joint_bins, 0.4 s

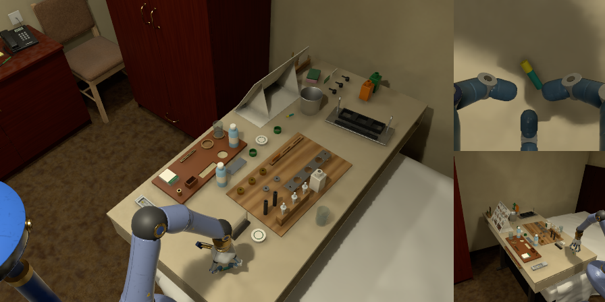R joints -27 30 -28 120 24 35 -15, 450 25 916, 0 0 -100, 100 -4 0, 28, tips 0 -22 133, 19 11 133, -19 11 133. Torso joints 578. Base. Camera -14 -498 2332, 47 47 -74, 67 -74 -5

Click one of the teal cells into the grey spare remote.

130 131 131 128 131 124 126 50 128 128 128 128 128 128 128 128 128 128 128 128 128
